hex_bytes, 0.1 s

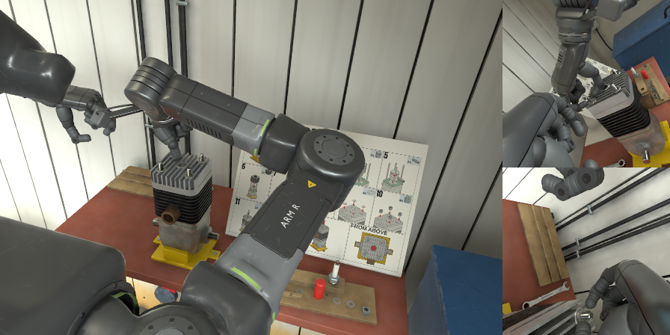R -138 400 698, 29 95 10, -32 0 95, 8, tips 18 30 106, 18 62 108, 7 44 65, -10 42 57, -22 41 52. L -297 371 696, 38 93 0, -93 38 -2, 17, tips 17 -24 106, 17 -69 108, 6 -43 74, -10 -41 66, -22 -39 60. Base. Camera 633, 3 52 85, 100 -5 0

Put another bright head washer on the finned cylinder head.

800800800800800800E018008008008008008008008008007F380C81F8027F0811800800800800800800D12800800800800800800800800800800800800800800800800800800
